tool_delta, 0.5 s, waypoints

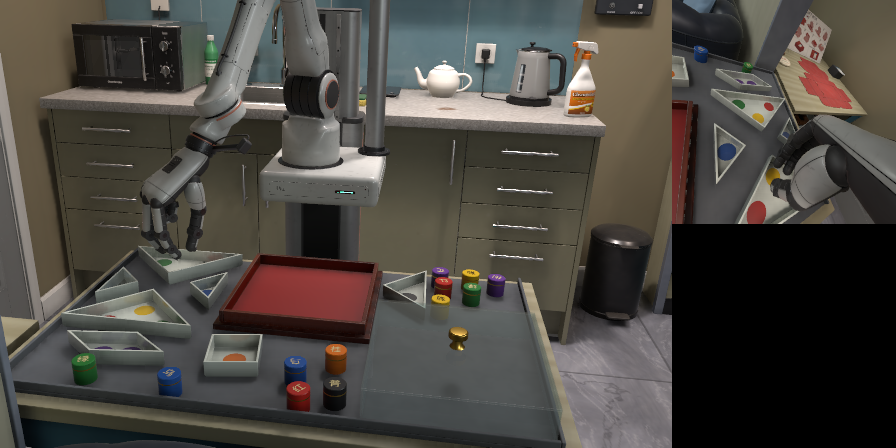R -303 506 1189, 7 100 5, -80 9 -60, 16, tips 21 48 177, 33 85 178, 9 85 178, -14 57 94, -30 56 85. Base. Camera 1363, 1 36 93, 100 -2 0

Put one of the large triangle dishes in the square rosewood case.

R500500500500500500501t500500500i500500500m500500500r500500500l500500500 B509457492
